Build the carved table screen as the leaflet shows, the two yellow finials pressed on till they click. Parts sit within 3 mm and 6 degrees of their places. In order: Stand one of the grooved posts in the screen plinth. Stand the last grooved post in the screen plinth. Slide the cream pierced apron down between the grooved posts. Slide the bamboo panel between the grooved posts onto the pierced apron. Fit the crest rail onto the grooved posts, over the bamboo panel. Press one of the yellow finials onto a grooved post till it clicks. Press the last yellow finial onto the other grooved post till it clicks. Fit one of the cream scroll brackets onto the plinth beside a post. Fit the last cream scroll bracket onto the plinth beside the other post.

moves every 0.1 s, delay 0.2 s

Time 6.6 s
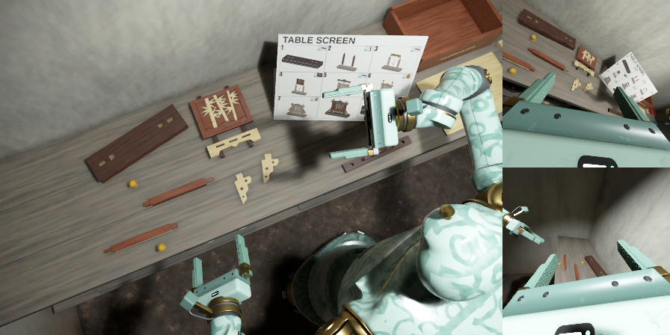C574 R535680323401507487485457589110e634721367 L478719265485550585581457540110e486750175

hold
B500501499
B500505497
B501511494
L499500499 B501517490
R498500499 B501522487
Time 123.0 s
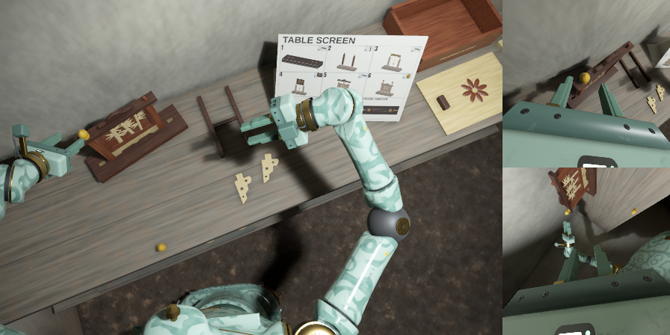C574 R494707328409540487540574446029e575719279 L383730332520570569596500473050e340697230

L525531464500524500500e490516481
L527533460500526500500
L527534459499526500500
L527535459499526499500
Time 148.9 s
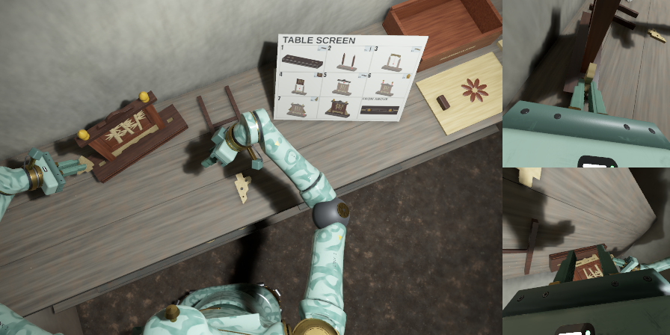C574 R467760330438577487466458416040e547741287 L371777332561565545560500420009e341721239

L512504510500499501500
L507506505
hold
hold
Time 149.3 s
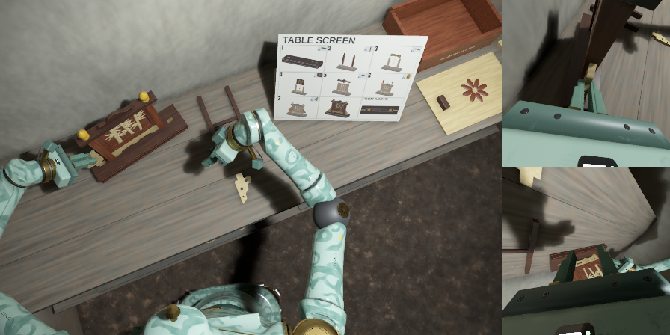C574 R467760330438577487466458416040e547741287 L376779337560566545560500420009e344722243

hold
L500500499
L500502500
L500503500
L500504499
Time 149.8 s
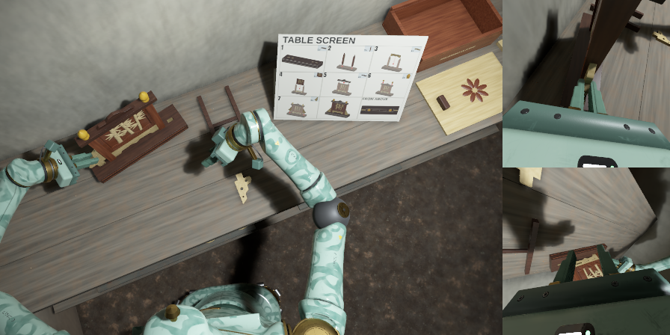C574 R467760330438577487466458416040e547741287 L376780337560566545560500420009e344722244

L500505499
L500505499
L500505499
L500505499
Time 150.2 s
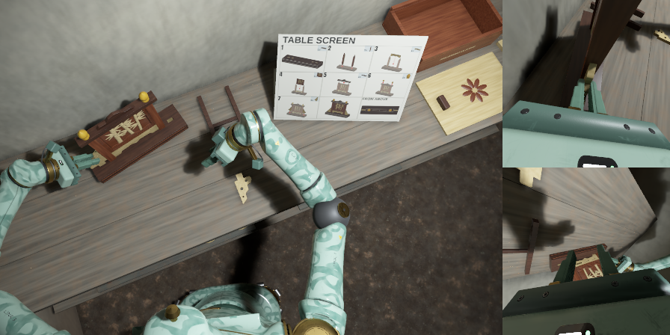C574 R467760330438577487466458416040e547741287 L376782337560566545560500420009e344724244

L500504499
L500504500
L500505500
L500505499
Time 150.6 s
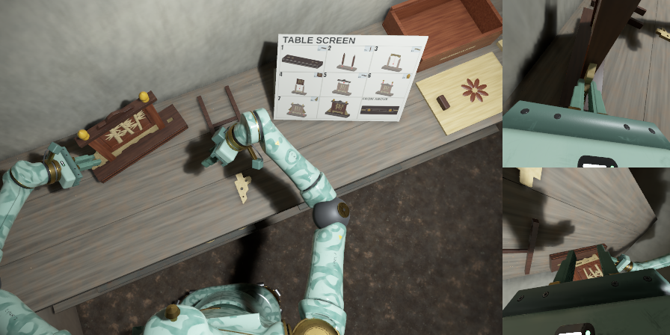C574 R467760330438577487466458416040e547741287 L376785337560566545560500420009e345725244

L500504499
hold
hold
hold
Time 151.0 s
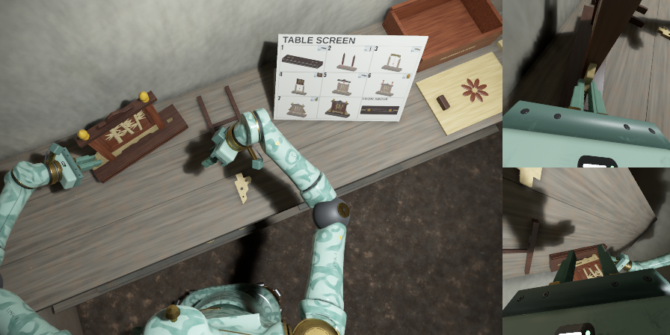C574 R467760330438577487466458416040e547741287 L376786337560566545560500420009e345725245

L500502499
L500501499499500501525
hold
L500499500500500500500
hold
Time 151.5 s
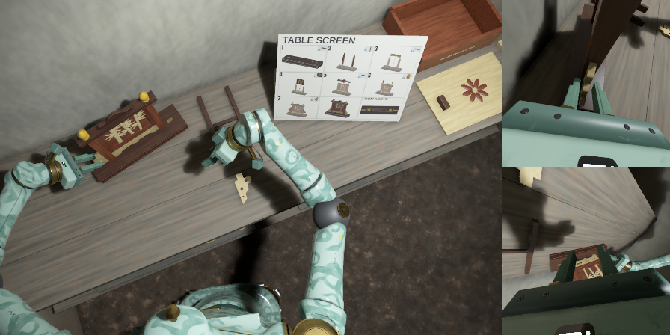C574 R467760330438577487466458416040e547741287 L376786337559567545560500420034e345725245

L499498498
L492491493
L485482488
L481479486
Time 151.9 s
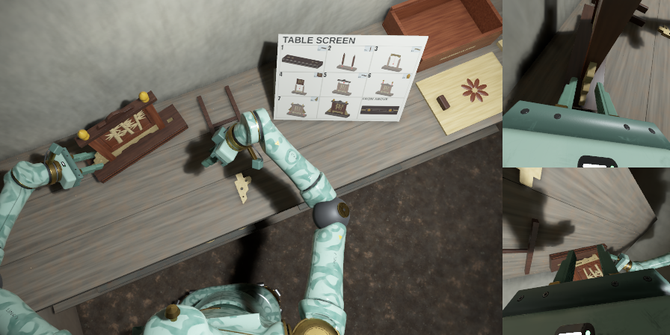C574 R467760331438577487466458416040e547741287 L375784336559567545560500420034e344724243

L483481487
L490488492
hold
hold
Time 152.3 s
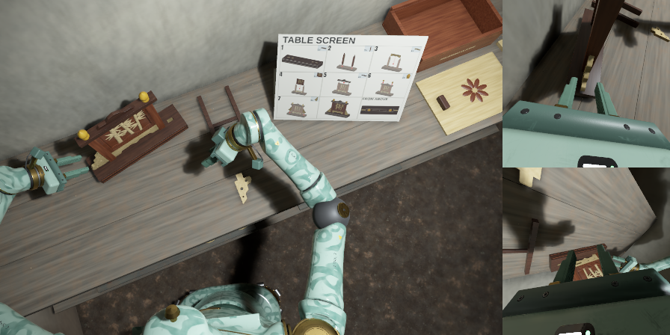C574 R467760330438577487466458416040e547741287 L368777330560566545560500420034e340721237

hold
hold
B500495505
B501485513
B502474521
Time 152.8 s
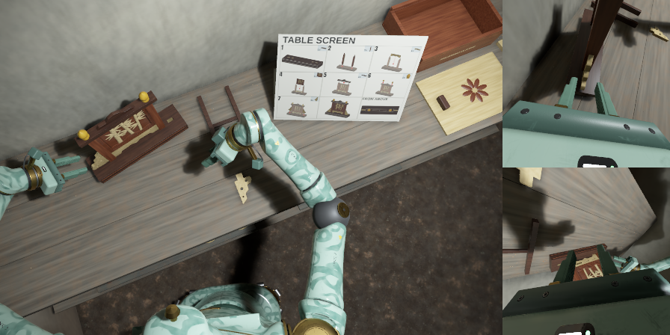C574 R466760330438578486466458416040e547741288 L368777330560566545561500420034e341721236

B502465529
B503457537
B504449543
B504443548
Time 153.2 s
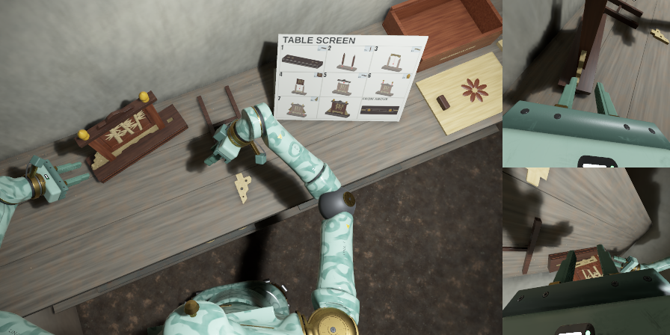C574 R469760332440578481474458413040e553741297 L371777323555566550567500426034e352721228

B505439551
B505437553
B505436554
B506437554
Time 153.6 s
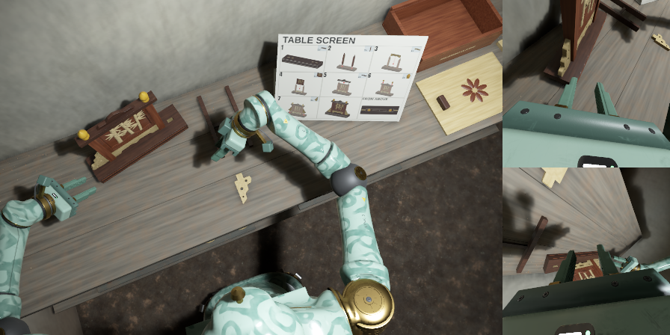C574 R473760336443577472488458410040e561741314 L377777311547566558578500438034e373721214

B506439552
B505442548
B504449543
B503456538
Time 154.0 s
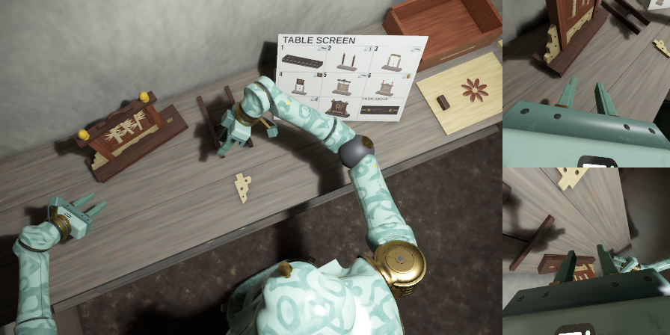C574 R476760340449577463502458409040e567741333 L386777301537567565587500451034e397721204

B502464531
B501473522
B501483514
hold
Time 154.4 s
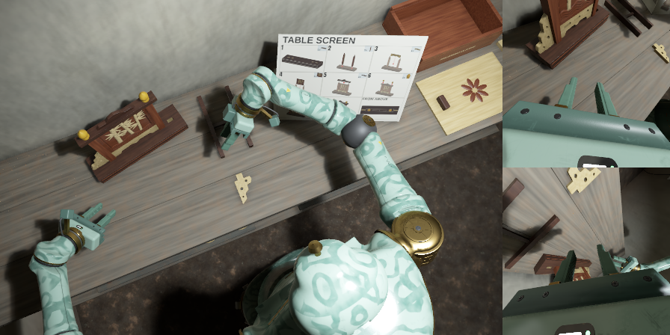C574 R478760343453577458511458410040e569741344 L392777295530567568592500460034e413721200

hold
hold
hold
hold
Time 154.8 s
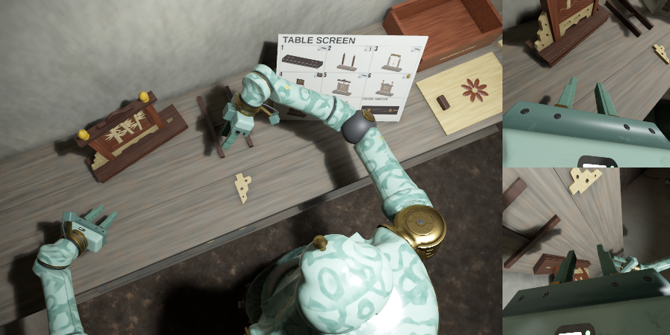C574 R477760343453578458512458410040e569741346 L392777294530566569592500461034e414721199

hold
hold
hold
hold
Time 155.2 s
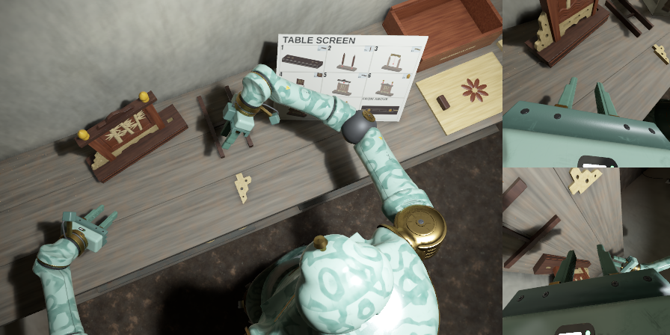C574 R478760343453577458512458410040e569741346 L392777294530566569592500461034e414721199

hold
L501499502
L503498507502500500500
L507496514504499500500
L511495520506499500500
L514493527508498500500e500502509
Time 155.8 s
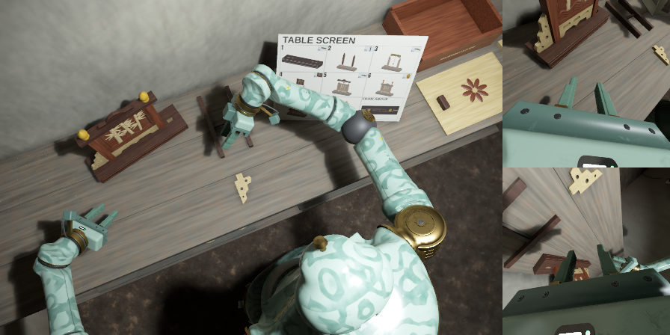C574 R478760343453577458512458410040e569741346 L393776297529565570592501461034e414721201

L517491533509497499500e500501512
L520488537511496498500e500503514
L523487540512495497500e501505514
L527485542512493496500e502506516
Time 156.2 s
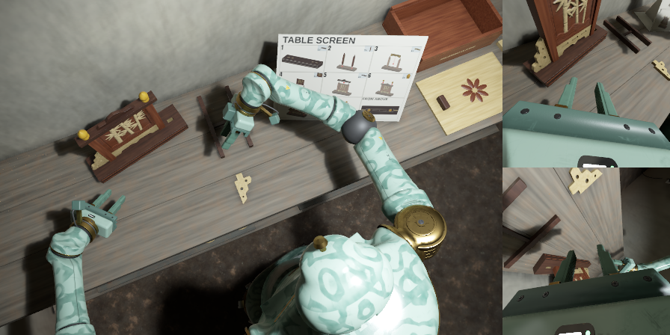C574 R478760343453577458512458410040e569741346 L399773310527556578593504464034e414723206

L529485543512491495500e502507519
L531485542512490493500e503508520
L533487540511488492500e504510521
L533489536509487490500
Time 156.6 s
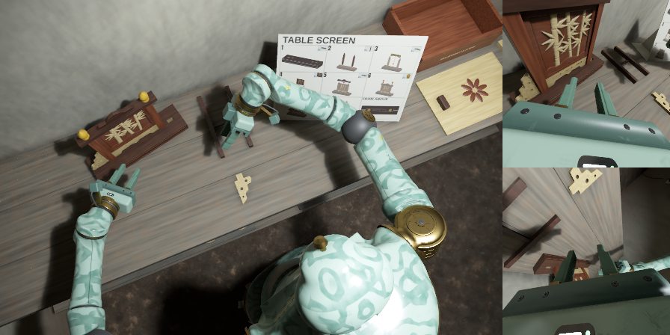C574 R478760343453577458512458410040e569741346 L410767329521539590597504476034e415725214

L534493531506486489500
L535497526503485489500e508511523
L536502520500484489500
L538509513497484489500
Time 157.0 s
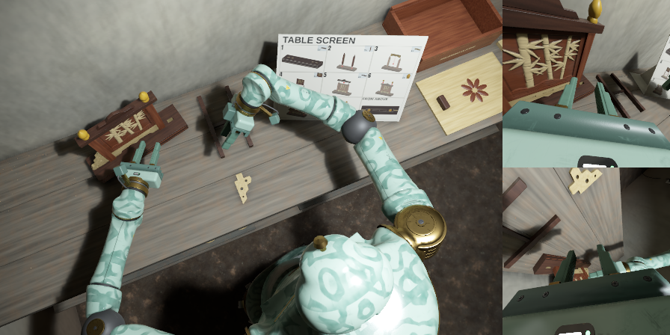C574 R478760343453578458512458410040e569741345 L425764345507526596599490496034e418730225

L539513507494485490500e512515523
L539517500491487491500e513517521
L542520493489488493500e513514521
L542520487487489495500e514513522
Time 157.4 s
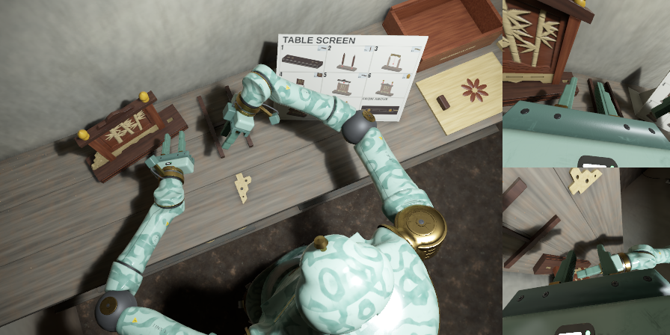C574 R478760343453577458512458410040e569741345 L442769350490533594595475519034e423736235

L542520483485492497500e515512520
L541518479485494498500e515511518
L539515476485496500500e515511517
L536512474485498502500e515511515
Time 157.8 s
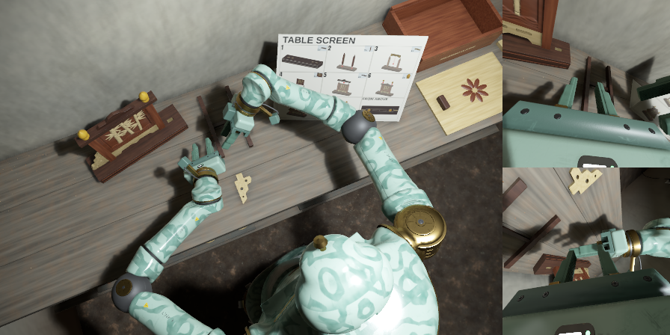C574 R478760343453577458512458410040e569741346 L461778344480552583589474538034e429742244

L532508475487500504500e514509513
L529505476488502505500e514508512
L525503478489503504500e512507511
L521501480491503504500e511506509
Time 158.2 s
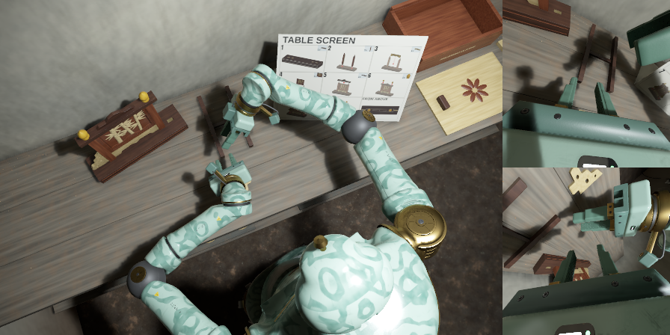C574 R478760343453577458512458410040e569741345 L477783333477568570589485544034e436746250

L517500483493503504500e510505508
L513499486495503504500e508504506
L510499490496502503500e507504505
L506498494497501502500e505502503
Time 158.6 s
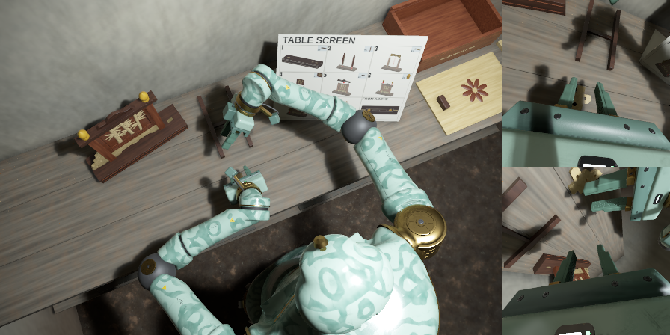C574 R478760343453577458512458410040e569741346 L486784325476575561591496540034e440749253

L503499497499501501500
hold
L500500499
hold
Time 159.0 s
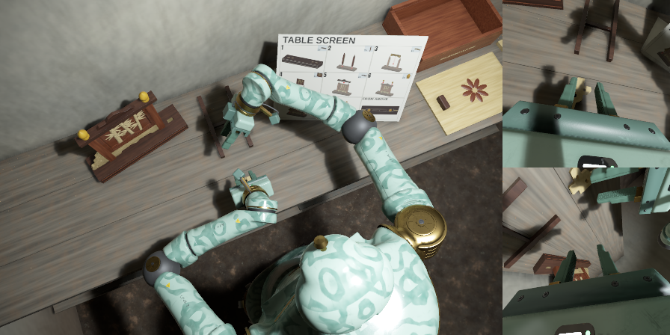C574 R478760343453577458512458410040e569741345 L489784323475577559592500539034e441749254

hold
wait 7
L498508503500500500510
L495518506499500501500
L493523507
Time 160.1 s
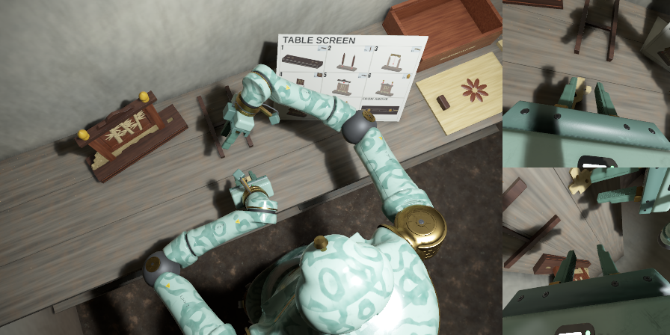C574 R478760343453577458512458410040e569741345 L488785323475577559592500539044e441750253

L493524508500499500500
L494522507
L496518506
L498515505
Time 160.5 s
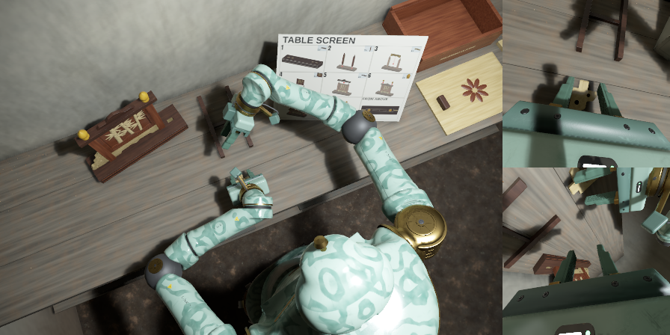C574 R478760343453577458512458410040e569741345 L485796327474577558592501540044e442753252

L499513504
L499508502
L499503501
hold
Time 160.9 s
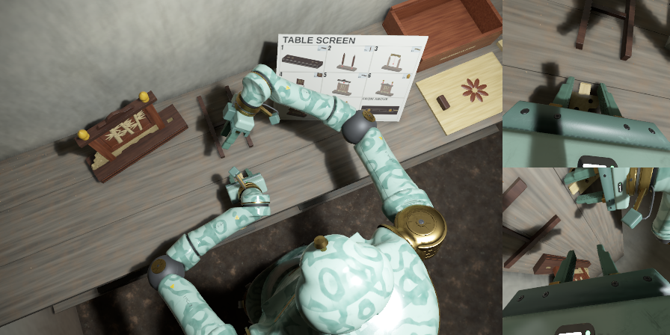C574 R478760343453577458512458410040e569741345 L484802329474577558592501540044e443755251

L500500500
L501500500500500500460
L501500499500500500460
L500499499500500500470
